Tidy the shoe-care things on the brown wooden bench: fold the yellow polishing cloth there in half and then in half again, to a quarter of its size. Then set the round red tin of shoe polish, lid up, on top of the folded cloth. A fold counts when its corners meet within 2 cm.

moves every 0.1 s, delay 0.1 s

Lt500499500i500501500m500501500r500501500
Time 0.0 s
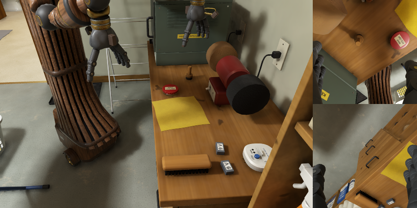C536 R456594428500600500564500577126t500425645i523574647m500574647r477574647e392564478 L539594501500600500436500424126t500576645i523426647m500426647r477426647e474550556

L494503495500501500500t500491500i500509500m500509500r500509500
L486508486501503501500t500488500i500512500m500512500r500512500
R499499500 L477514477501504501500t500489500i500511500m500511500r500511500
L469517471501505501500t500491500i500504500m500504500r500504500
L463519469502507502500i500504500m500504500r500504500
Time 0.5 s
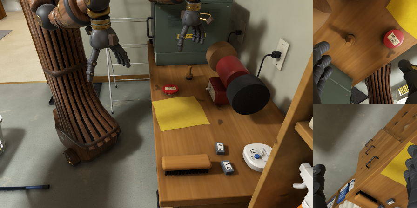C536 R456594428500600500564500577126t500425645i523574647m500574647r477574647e392564478 L532599494499600501432500427107t500564645i523439647m500439647r477439647e471550552

L462517468502508501500t500499501
L466514473501507501500t500483502i500512501m500512501r500512501
L472511479500505501500t500499499i500501500m500501500r500501500
L482506487500503500500t500487500i500507500m500507500r500507500
L493502495t500506498i500496499m500496499r500496499
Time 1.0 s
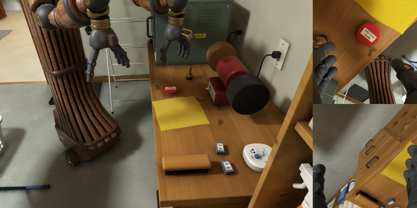C536 R455594428500600500564500577126t500425645i523574647m500574647r477574647e392564478 L514607479497600504424500435091t500554647i523445647m500445647r477445647e461548542

hold
hold
hold
hold
R500502500 L499502501
R500508500e500508500 L499508501e500509500
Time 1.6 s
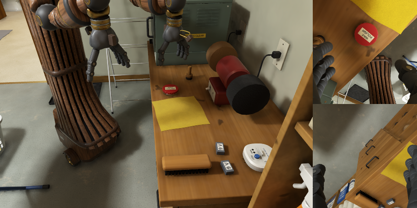C536 R456594428500600500564500577126t500425645i523574647m500574647r477574647e392564478 L513607478497600504423500436099t500559645i523442647m500442647r477442647e460548541

R500516501e500517500 L500516500e501516500
R500523500e499522501 L500522500e501520500
R500525500e499521501 L501524500e501519500
R500522500e499520500 L500522500e501519500
R500517500e500519500 L499518500e500519500
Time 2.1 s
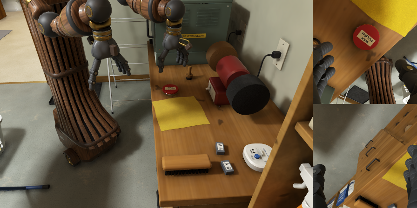C536 R456604428500600500564500577126t500425645i523574647m500574647r477574647e392572479 L513617478497600504423500436099t500559645i523442646m500442646r477442646e460556542

R499516501e500519500 L499517500e500519500
R499518501e500519500 L500518501e500519500
R500518500e500519500 L500517500e500519500
R500515500e501518499 L500514500e500519500
R500508500e502514499 L500508500e500515500
